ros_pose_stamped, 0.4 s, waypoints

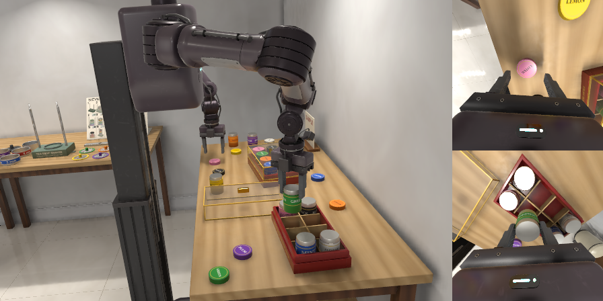R 372 -152 148, 0 0 -100, 74 -67 0, 50. L 144 497 64, 0 0 -100, 97 -24 0, 72. Base. Camera 182 -1076 613, 1 94 -33, 100 -4 -7
right_pose: {position: {x: 0.3721, y: -0.1517, z: 0.1481}, orientation: {x: 0.914, y: 0.405, z: 0.000, w: 0.001}}
right_gripper: {position: 0.0504}
left_pose: {position: {x: 0.1441, y: 0.4971, z: 0.0637}, orientation: {x: 0.787, y: 0.616, z: 0.000, w: 0.001}}
left_gripper: {position: 0.0716}
base: {forward: 0.0000, left: 0.0000, turn_left: 0.000}

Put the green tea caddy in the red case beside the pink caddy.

right_pose: {position: {x: 0.3720, y: -0.1527, z: 0.1030}, orientation: {x: 0.914, y: 0.405, z: 0.000, w: 0.001}}
right_gripper: {position: 0.0409}
left_pose: {position: {x: 0.1421, y: 0.4972, z: 0.0441}, orientation: {x: 0.787, y: 0.617, z: 0.000, w: 0.001}}
base: {forward: -0.0001, left: -0.0001, turn_left: 0.000}
